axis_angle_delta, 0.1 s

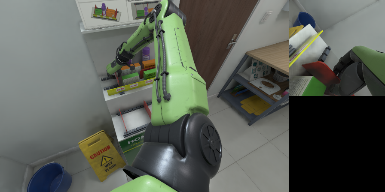R 538 -527 1043, 23 -38 -90, 69 71 -13, 15, tips 15 32 125, 23 62 125, 6 62 125, -10 40 66. Base. Head -62 48. Camera 87 -70 1533, 32 -59 -74, -88 -47 0

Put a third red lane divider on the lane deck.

position: -0.1 0.0 -0.1; rotation: -0.73 0.11 -0.68 0.1; gripper: 1.3; thumb: 0.0 0.2 0.0; index: 0.0 -0.2 0.0; middle: 0.0 -0.3 0.0; ring: 0.0 0.0 0.0
head: 0.1 0.0
